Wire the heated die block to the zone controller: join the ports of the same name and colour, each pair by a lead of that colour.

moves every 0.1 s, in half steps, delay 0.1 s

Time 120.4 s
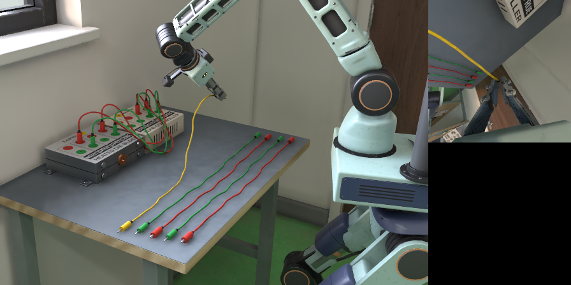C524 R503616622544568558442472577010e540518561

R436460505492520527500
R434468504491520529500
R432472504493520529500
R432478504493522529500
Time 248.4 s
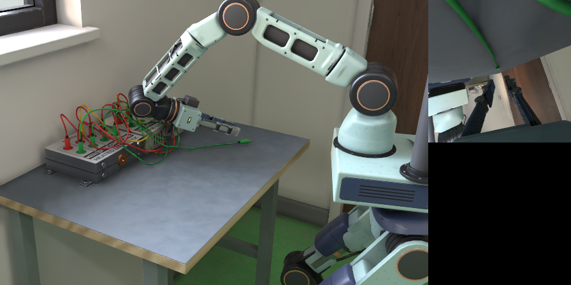C524 R514641609587537533464499593030e514553573

R501512503
R502506501
R500502500500500500500
R500500500
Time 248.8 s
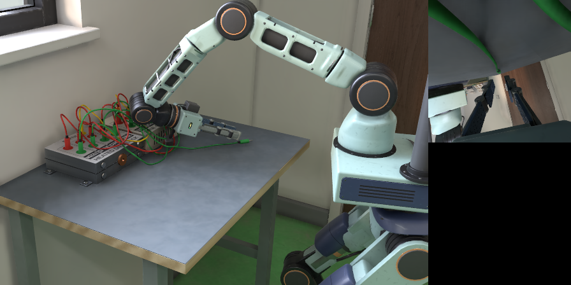C524 R514644610587536534463500593030e513556573

hold
hold
R507502503500500500487
R514504508
R524510511500498500500
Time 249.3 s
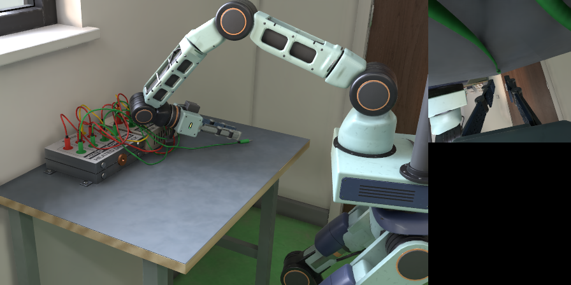C524 R515644610587536534463500593026e513556573

R527518513
R524524511502498501500
R516526508
R507520503
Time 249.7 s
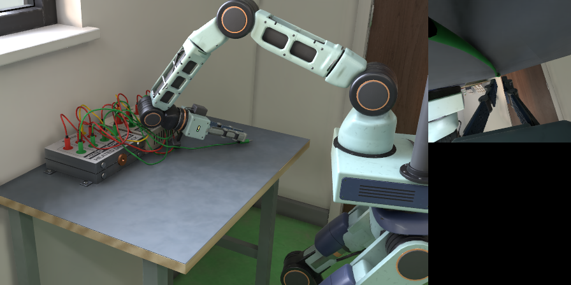C524 R520648613586536536462500592017e513556574

R504512501
hold
hold
R500504500500500500492
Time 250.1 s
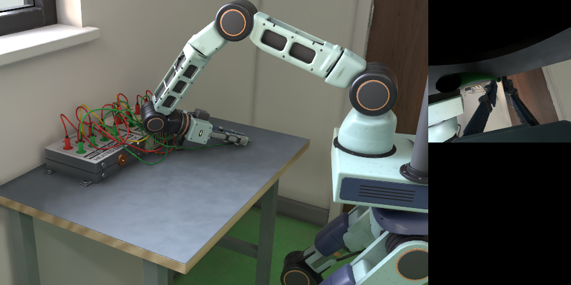C524 R521650613586535536462499592016e513557574

R500504500500500500492
R500504500497500501492
R500504500497500501494
R500504500499500502494
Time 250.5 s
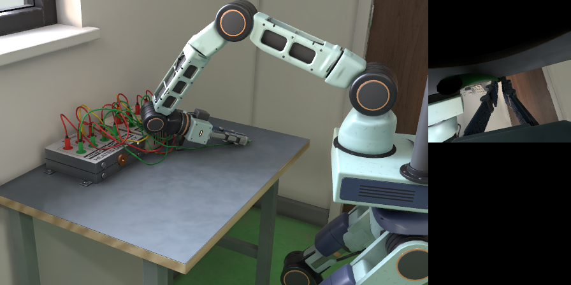C524 R521650613586535536462500592011e513557575

R500504500500500500494
hold
hold
R500504500499500502500
hold
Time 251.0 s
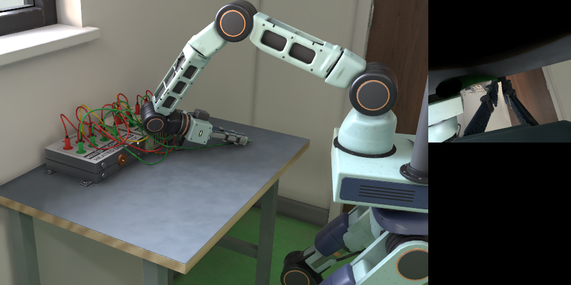C524 R521650613587535536462500592010e513557575

hold
R496488499499500504500
R490472498498502510500
R482444497497504518500e532436506
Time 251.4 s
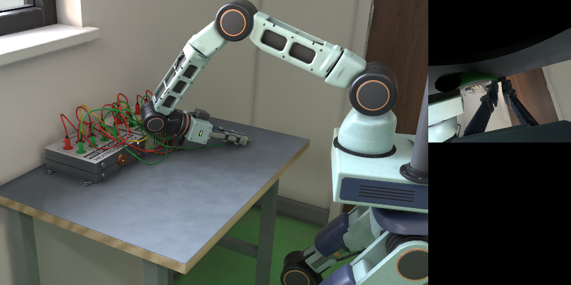C524 R520648613586537536462499592010e514553574

R474426496497508525500
R465418495497510529500
R459418495497510531500
R454422497496510533500
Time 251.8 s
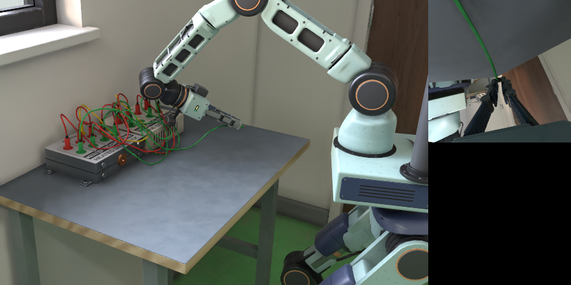C524 R515634612580552531467495594010e522540575

R449426499495510535500
R446430501496510533500
R442436499496508533500
R438444500498508533500
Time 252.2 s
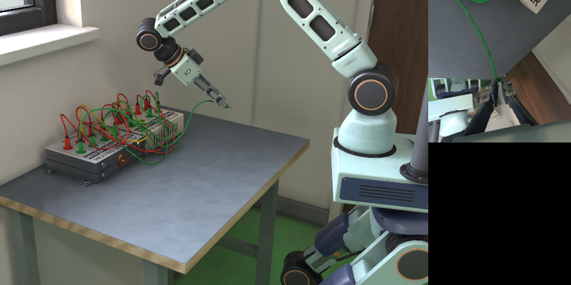C524 R504618612566572523476491597010e533527574

R435450501498510533500
R434460500496510533500
R429466500495510535500
R427476500497510535500
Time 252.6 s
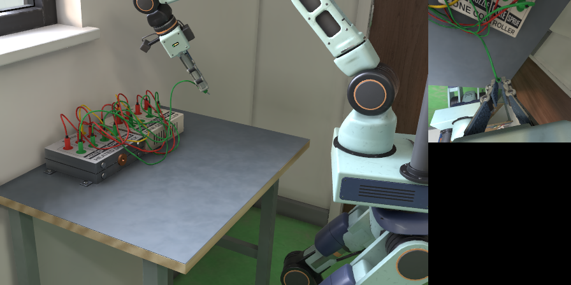C524 R490606612547587517485488598010e538523574

R425484499497508535500
R428492498497508535500
R426494497497510535500
R426498497497510535500
